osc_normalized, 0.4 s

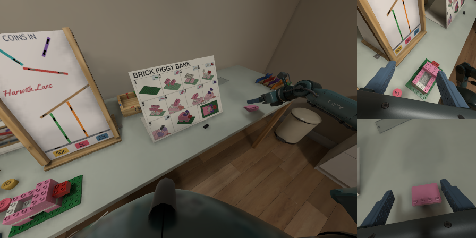R 615 -476 73, 70 22 -68, 30 -95 0, 84. L 229 471 223, 59 -49 -64, -64 -76 -1, 73. Base. Head -5 43. Camera 112 -7 439, 73 -6 -68, -9 -100 0

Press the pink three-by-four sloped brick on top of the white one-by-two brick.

[0.028, -0.054, -0.095, -0.012, 0.009, -0.037, -0.52, 0.000, 0.000, 0.000, 0.000, 0.000, 0.000, -0.33, 0.000, 0.000, 0.000, 0.000, 0.000]
